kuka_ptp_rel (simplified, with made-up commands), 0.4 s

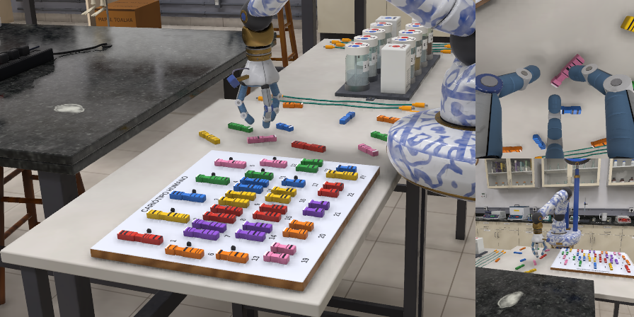R joints -28 51 -48 95 44 55 15, 555 -45 918, 0 -1 -100, 62 -79 0, 41, tips 0 -29 146, 24 14 146, -25 14 146. Torso joints 579. Base. Camera -128 1631 1506, 38 -85 -35, -92 -39 -5

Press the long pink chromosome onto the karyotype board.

PTP_REL {A1 4.77, A2 2.97, A3 0.65, A4 -2.04, A5 2.39, A6 -0.30, A7 2.81}
GRIP(41.2)
